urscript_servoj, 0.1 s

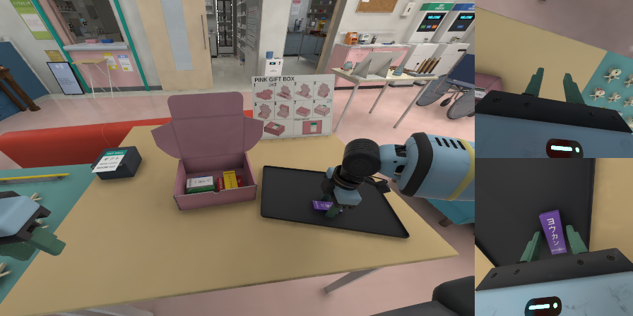R joints 128 68 -110 116 85 -76 -26, 449 -347 797, 1 0 -100, -96 27 -1, 48. L joints 142 73 -98 131 103 -95 58, 380 318 939, 0 -1 -100, 0 100 -1, 40. Torso joints 342. Base. Head -9 41. Camera 219 -14 1250, 74 -12 -66, -16 -99 0
servoj([2.2287, 1.1830, -1.9144, 2.0267, 1.4891, -1.3304, -0.4472]) # right
rq_move(144) # right
servoj([2.4853, 1.2816, -1.7139, 2.2841, 1.7926, -1.6531, 1.0055]) # left
rq_move(163) # left
set_torso([0.342])
set_base([0.000, 0.000, 0.0000])
set_head([-0.1650, 0.7207])

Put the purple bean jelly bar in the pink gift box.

rq_move(151) # right
set_base([0.000, 0.000, -0.0001])
